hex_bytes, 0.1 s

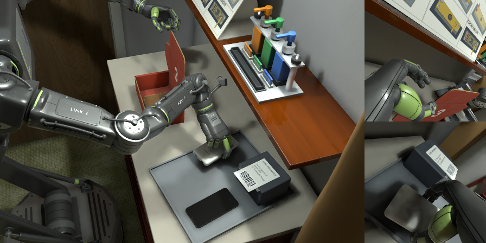R 126 923 770, 1 100 -2, 61 -2 -79, 67, tips 16 6 125, 23 88 126, 6 87 125, -10 42 56, -22 41 51. L -43 739 1170, 26 25 -93, -96 -1 -27, 34, tips 15 -22 124, 23 -71 125, 6 -72 126, -10 -40 66, -22 -39 59. Base. Camera 1781, 1 72 69, 100 -1 0

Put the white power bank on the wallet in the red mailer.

76E7347A581481870575C800800800800800800800800800800800800800800800800800800800800800A4A800800800800800800800800800800800800800800800800800800
